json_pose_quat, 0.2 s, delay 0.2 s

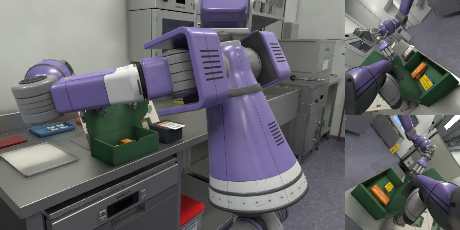R 514 -116 1073, 24 17 -96, -13 98 14, 59, tips 14 9 124, 21 83 125, 4 83 125, -12 83 121. L 510 121 1073, 26 -14 -96, 4 99 -14, 59, tips 14 -9 124, 21 -83 125, 4 -83 125, -12 -83 121. Base. Camera -368 671 1344, 64 -73 -26, -75 -66 1
{"right": {"position": [0.514, -0.116, 1.073], "rotation": [0.127, -0.058, 0.987, 0.077], "gripper": 0.059, "thumb": [0.014, 0.009, 0.124], "index": [0.021, 0.083, 0.125], "middle": [0.004, 0.083, 0.125], "ring": [-0.012, 0.083, 0.121]}, "left": {"position": [0.510, 0.121, 1.073], "rotation": [0.131, 0.009, 0.989, -0.071], "gripper": 0.059, "thumb": [0.014, -0.009, 0.124], "index": [0.021, -0.083, 0.125], "middle": [0.004, -0.083, 0.125], "ring": [-0.012, -0.083, 0.121]}, "base": [0.000, 0.000, 0.000]}

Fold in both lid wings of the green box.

{"right": {"position": [0.504, -0.096, 1.073], "rotation": [0.137, 0.090, 0.985, 0.057], "gripper": 0.058, "thumb": [0.016, 0.010, 0.125], "middle": [0.004, 0.084, 0.125], "ring": [-0.013, 0.085, 0.121]}, "left": {"position": [0.501, 0.088, 1.073], "rotation": [0.140, -0.141, 0.979, -0.050], "gripper": 0.058, "thumb": [0.016, -0.011, 0.124], "index": [0.021, -0.082, 0.125], "middle": [0.004, -0.084, 0.125], "ring": [-0.013, -0.085, 0.122]}}
